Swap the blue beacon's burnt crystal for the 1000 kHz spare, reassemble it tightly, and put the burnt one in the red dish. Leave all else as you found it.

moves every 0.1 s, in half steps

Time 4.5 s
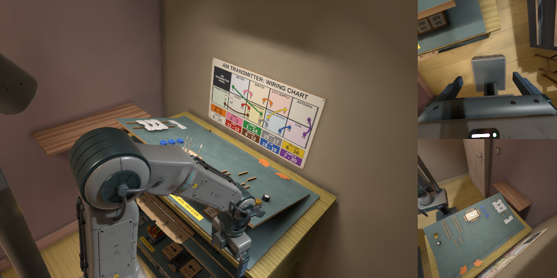C534 R522681368500600499555499417110e464567330

hold
R500496500
R500484500e500484500
R500466500e500466500
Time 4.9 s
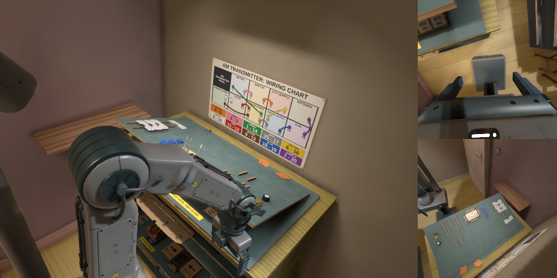C534 R522679368500600499555499417110e464567330

R500452500e500454498
R500446500e497454495
R500448500e497456495
R500456500e500458498
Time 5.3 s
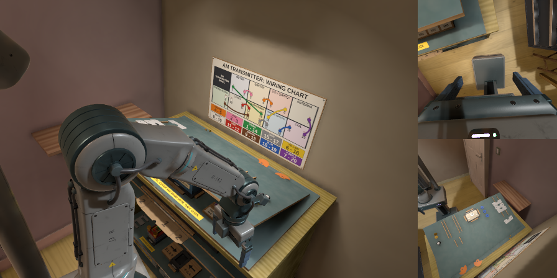C534 R522669368500600499555499417110e464557329

R500460500e500458500
R500460500e500458502
R500458500e500456500
R500462500e503456503
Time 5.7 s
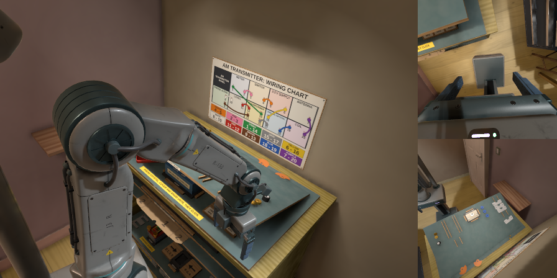C534 R522660368500600499555499417110e464549329

R500472500e505460511
hold
hold
R500500500
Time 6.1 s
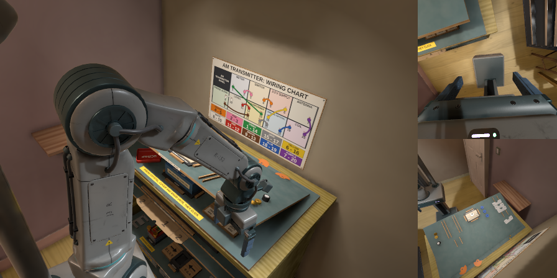C534 R522658368500600499555499417110e465543331

hold
hold
R500472500
R500446500502500500500
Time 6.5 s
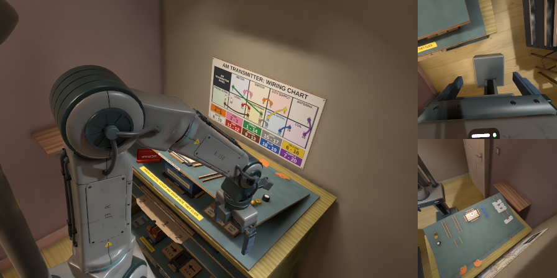C534 R522654368500600499555499417110e464544329

R500430498
R500436498
R500460500
hold
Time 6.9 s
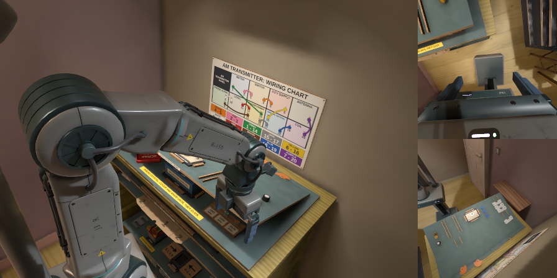C534 R522644368501600500555500416110e460543321

R500498500
hold
R500500500
B500500503
B500500509
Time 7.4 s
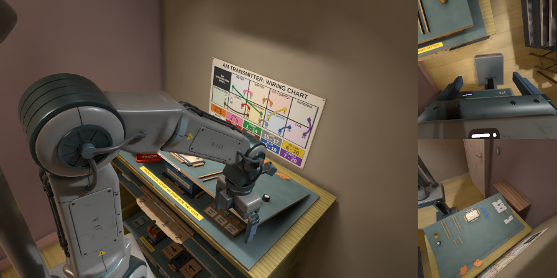C534 R522644368500600500555500417110e460543321

B500500516
B499500524
B499500530
B499500536
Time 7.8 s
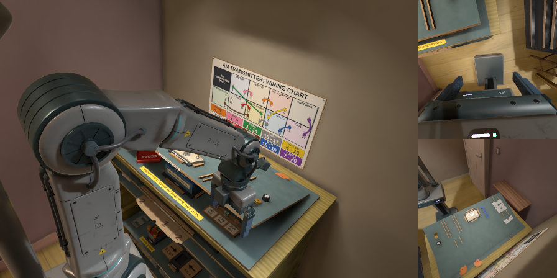C534 R519644372500600500560500420110e459543321

B499500542
R500500502 B499500548
B499500553
B498500558
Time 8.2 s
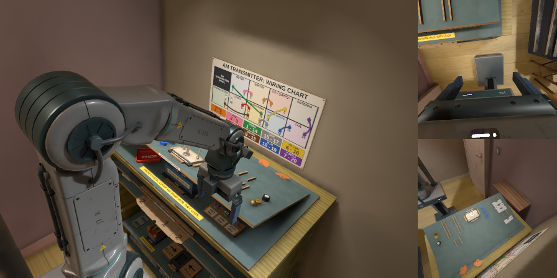C534 R511644381500600500570500428110e459543323

B498500563
B498500568
R498500500 B498500573
B498500576
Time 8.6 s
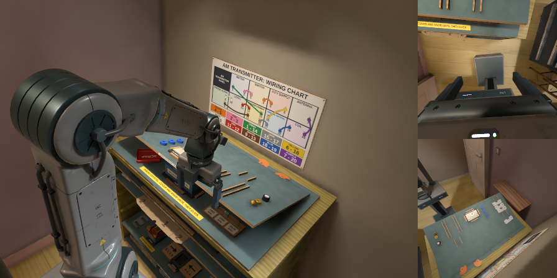C534 R497644392500600500582500443110e457543325

B498500580
B498500583
B498500586
B498500588
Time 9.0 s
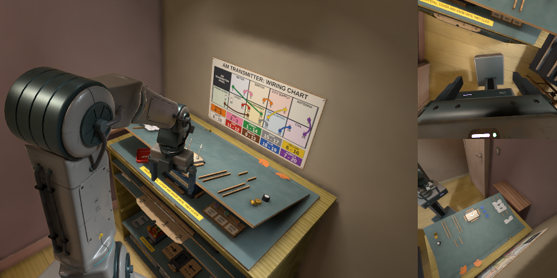C534 R478644402500600500593500463110e454543327

B497500590
B497500592
R500498498500498500500 B497500592
B498500592
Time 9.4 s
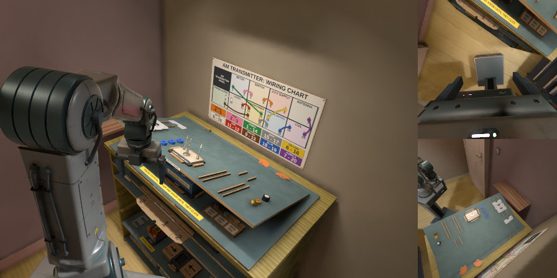C534 R454644407500600500599500489110e451543329

R500500500 B498500591
B498500591
B497500590
B497500588
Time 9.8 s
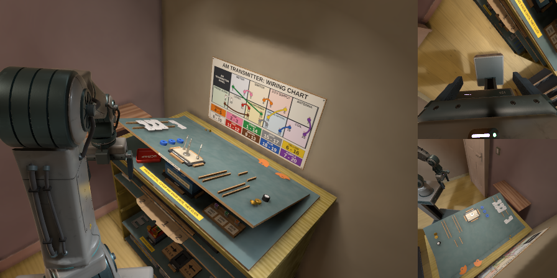C534 R431644406500600500599500515110e447543329

B498500585
B498500582
R500500502 B498500578
B498500575
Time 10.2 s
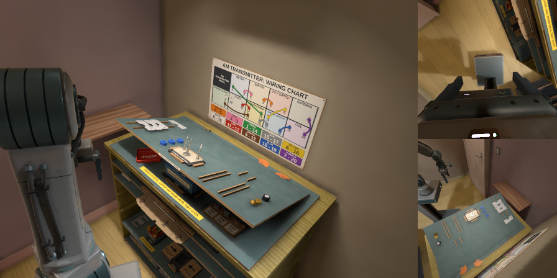C534 R410644400500600500593500537110e444543329

B498500571
B498500566
B498500561
B498500556
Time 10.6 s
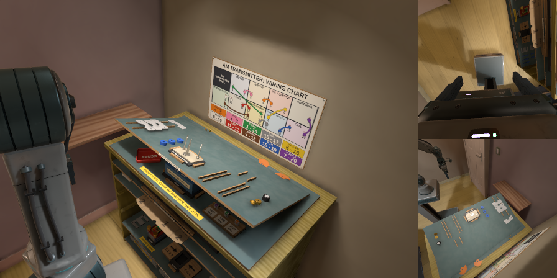C534 R395644391500600500584500554110e441543328

B499500550
B499500544
R500500502 B499500538
B499500532
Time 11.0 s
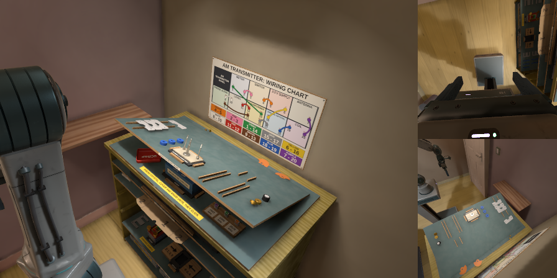C534 R385644384500600500576500565110e439543328

R502500500500502500500 B499500526
B499500519
B499500512
R500500502 B500500506
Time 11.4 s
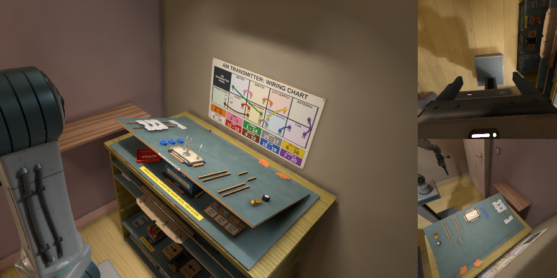C534 R382644380500600500573500569110e439543327

R500500502 B504500502
B513500500
B525500500
B537500500
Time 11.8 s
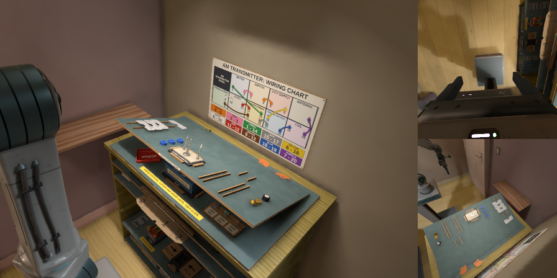C534 R378644383500600501572500569110e436543330

B547500500
B555500500
B561500501
B566500502
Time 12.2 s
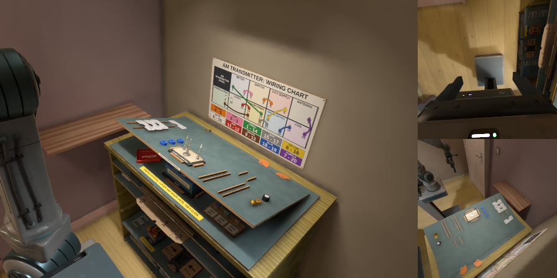C534 R363644398500600500572500569110e421543346

B570500503
B571500503
B570500503
B566500503
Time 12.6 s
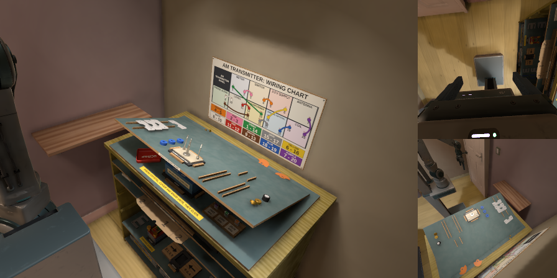C534 R342644419500600500572500570110e400543367

B561500503
B554500502
B546500502
B537500501
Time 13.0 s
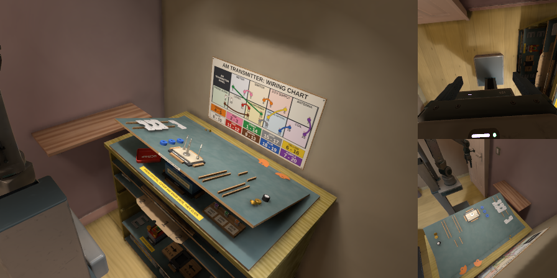C534 R326644435500600500571500570110e384543383

B526500501
B514500501
B504500499
B500500494
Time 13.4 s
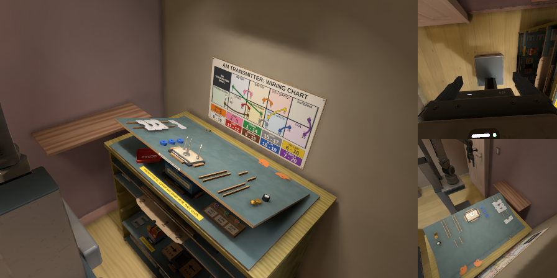C534 R320644440500600500571500570110e379543388

B501500487
B503500478
B504500471
B504500464
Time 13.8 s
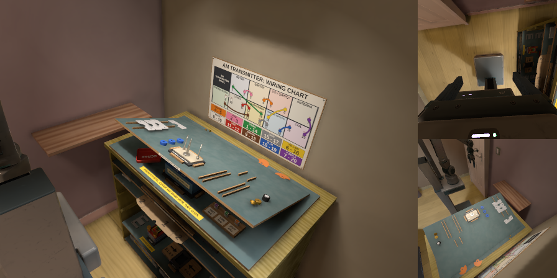C534 R324644444500600500574500567110e379543389

R502500501 B505500459
B506500453
R500500502 B507500447
B507500441
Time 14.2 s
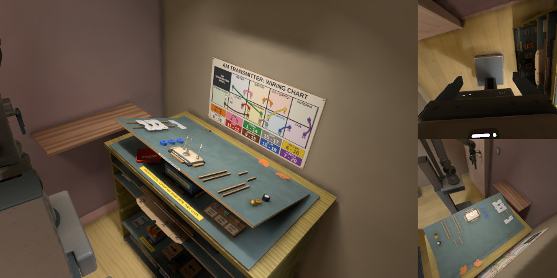C534 R332644453500600500582500557110e380543391

B508500436
B509499431
B510499426
B510499421
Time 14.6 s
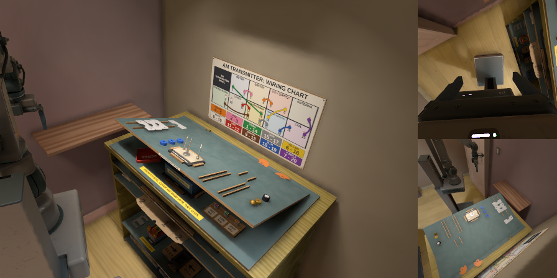C534 R344644463500600500591500542110e381543395

R502500500 B510499418
B510499415
B511499413
B511499412
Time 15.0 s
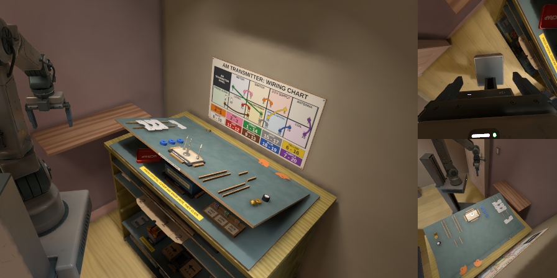C534 R366644474500600500599500517110e384543398

B512499410
B511499409
B511499409
B511499409
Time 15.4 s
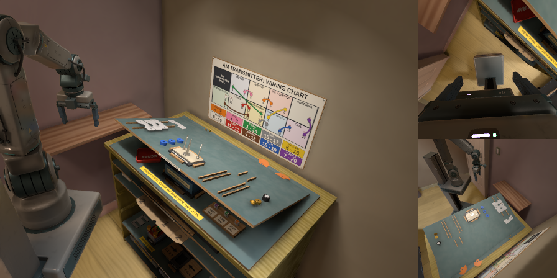C534 R389644479500600500600500491110e387543401

B512499411
B511499412
B511499414
B510499417
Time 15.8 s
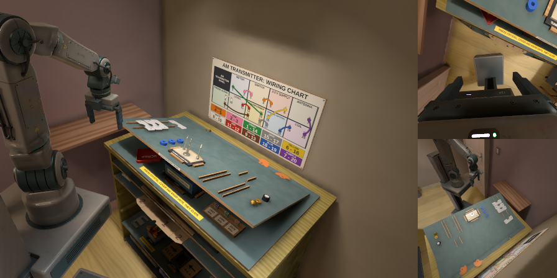C534 R412644479500600500594500467110e391543404

B510499421
B509499425
B509499428
B509499433
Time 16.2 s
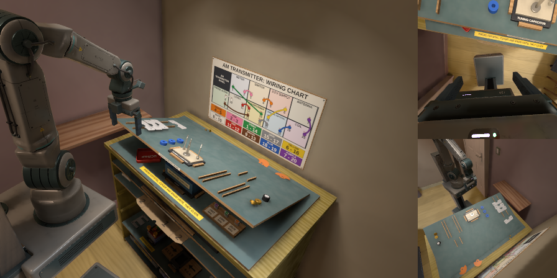C534 R432644473500600500585500447110e395543404

B508499439
B507499445
B506499451
B506499456
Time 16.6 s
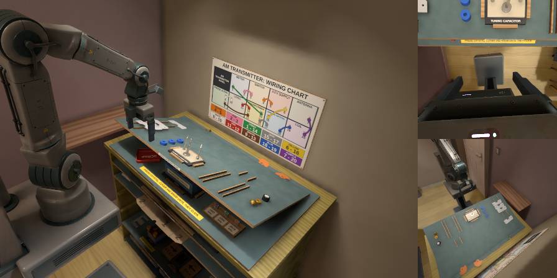C534 R444644467500600500576500435110e398543405

B505499463
B504499469
R498498500 B502499477
B502499483
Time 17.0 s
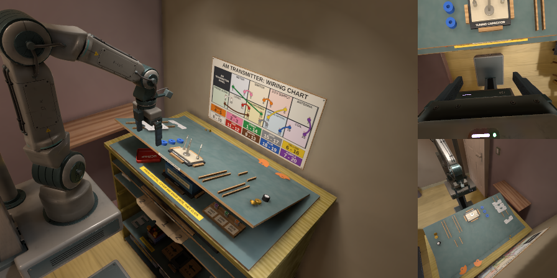C534 R453644462500600500569500427110e400543405

R499500502 B501499490
hold
hold
hold
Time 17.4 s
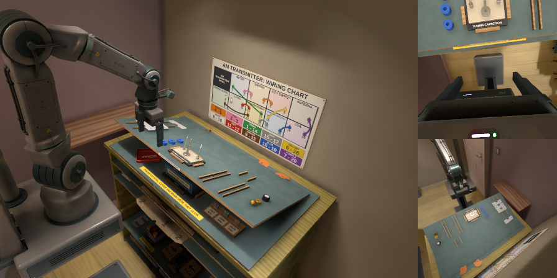C534 R454644461500600500567500426110e400543405

hold
hold
R523500474507490494460 B500500500
R548500443515478486460
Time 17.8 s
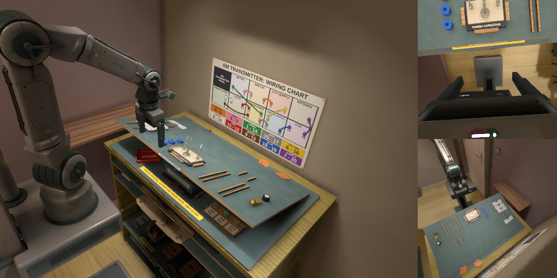C534 R455644460502600501569500428108e400544403

R581498409526466479460
R598498393535456473460
R594498402541454472460e498524396
R579502424543458473476e521536378
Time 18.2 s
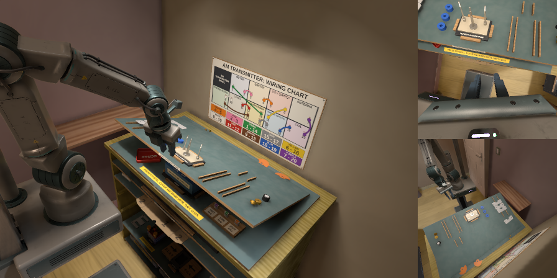C534 R475643438515594530588501453015e397546386

R558538458546466477500e555550368
R542582486546474479500e589574356
R530624503543482482500
R523648509540484486500e637638359
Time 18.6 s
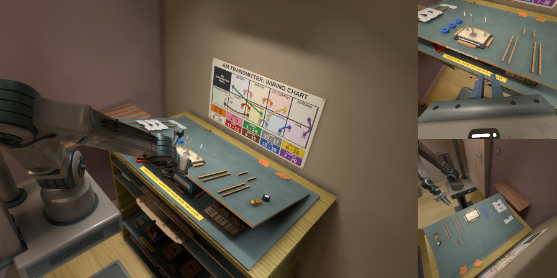C534 R483661435519577561595500470014e414562356

R514646509535488490500e626656380
R510628508527490492500
R503584505515494494500
R500538502
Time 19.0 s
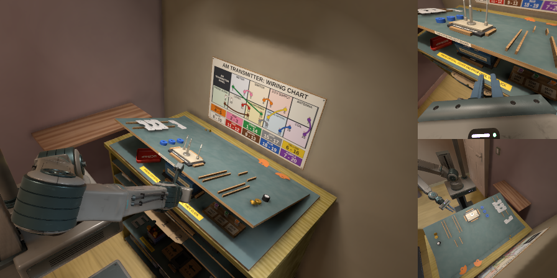C534 R485684437518564575597500477014e434592336

hold
hold
hold
R502500500
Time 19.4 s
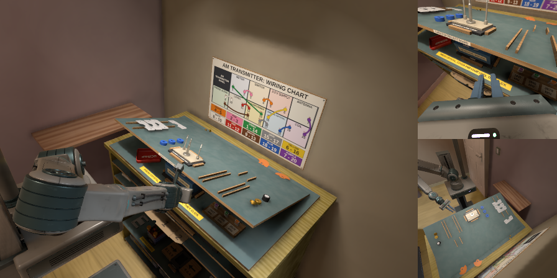C534 R485684437518565574597500477014e435592336

R500492500
R495464497490504502500
R490428494481508505500
R483394496471512507500e414348598
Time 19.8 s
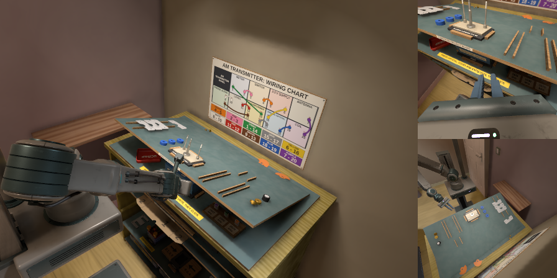C534 R484674436519571567596500473014e430581342

R480374494465514510500e384350618
R478366493462516513500e370366636
R479370499462516515500e377398634
R480378509463518517500e402432618
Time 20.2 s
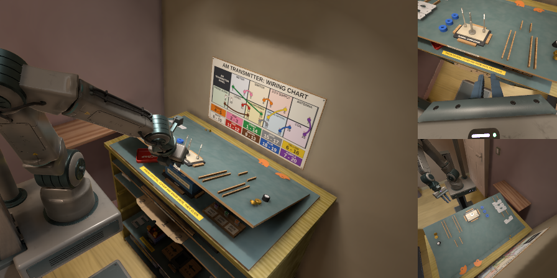C534 R479648435518588543592500462014e405553368

R484390526467520516500
R489400550469522516500
R494404579469524518500
R498406603472526519500
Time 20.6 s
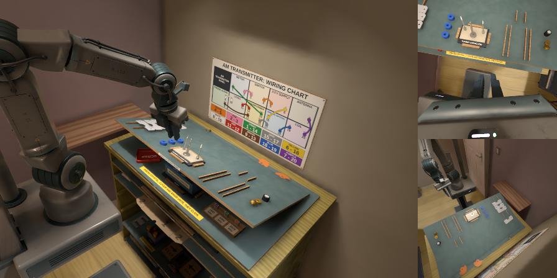C534 R478628447512597519585500447014e397546389

R499410617474528521500
R497418620476526520500
R498428615479524517500
R499442599485520514500
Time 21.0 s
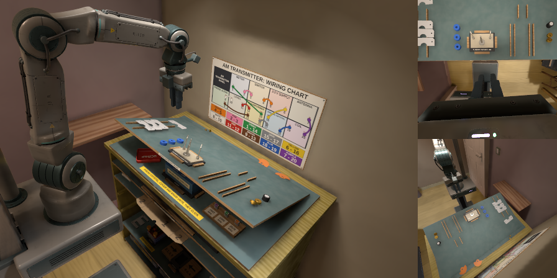C534 R477612470502600501573500432014e404544415

R501458572490514511500
R500474545496508507500
R501486520499504502500
hold
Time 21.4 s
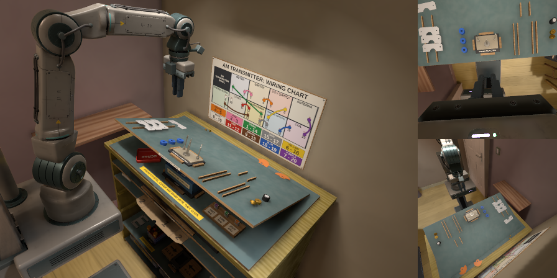C534 R478608479498600497569500428014e407546428

hold
hold
hold
hold
R500500502500500500526
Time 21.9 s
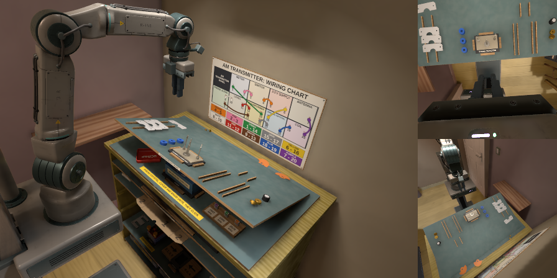C534 R478608478498600498569500428014e407545428

R501510514
R501524531
R503546555
R503566573
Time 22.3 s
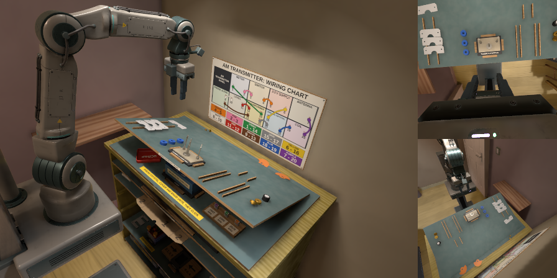C534 R478612484498600498569500428040e409547433

R503586592e513528583
R503596600502500500500e514536593
R502604604
R503608600501500498500
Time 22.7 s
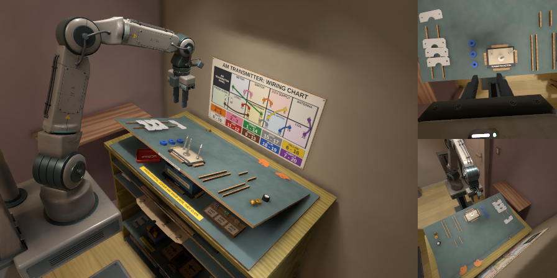C534 R478632504498600498569500428040e412554451

R504608585
R502604571
R503602555504500499500
R502600545
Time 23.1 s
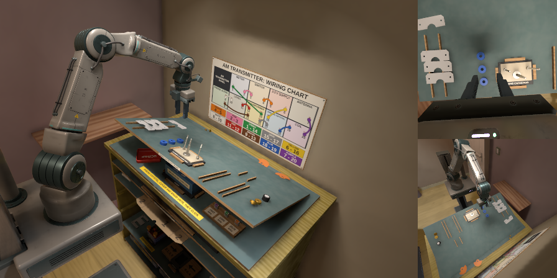C534 R479654519498600498570500428040e416564466

R502602534
R502604533501500498500
R502596524
R500584516501500498500
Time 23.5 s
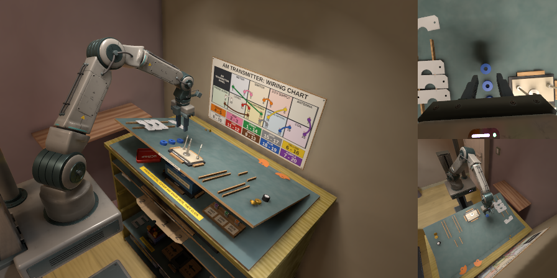C534 R479675526499600499570500428040e420573476

R497566503e504526524
R492550494e499516515
R494528493e497506507
R497508497
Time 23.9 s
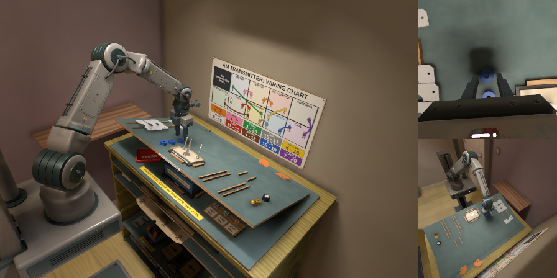C534 R478686526500600500570500428040e421578479

hold
hold
R498506500
R496514501
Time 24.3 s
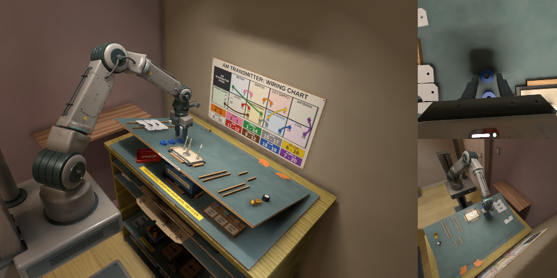C534 R478686525500600500570500428040e421577479

R496518499
R495518497
R497514497
R500508498
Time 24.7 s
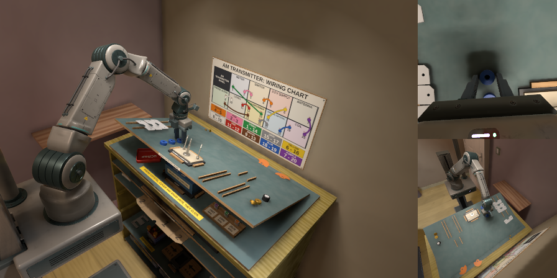C534 R477690525500600500570500428040e421579480

hold
hold
R500500500500500500489
hold
hold
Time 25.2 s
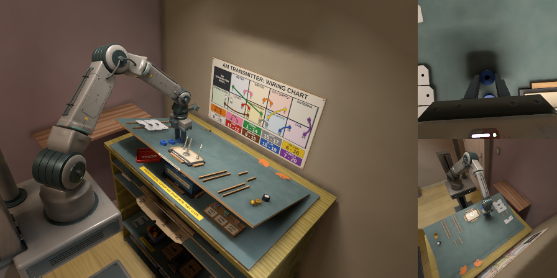C534 R477690525500600500570500428032e421579480

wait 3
R500492502
R503482503
R508466506
R508454506502500500500
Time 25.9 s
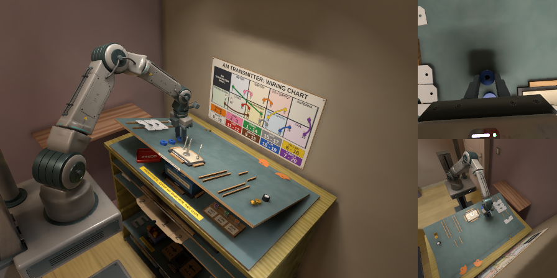C534 R478686526500600500570500428032e421578479

R492450494503500497500
R467452475507500494500
R433456450510500489500
R410458431513500487500
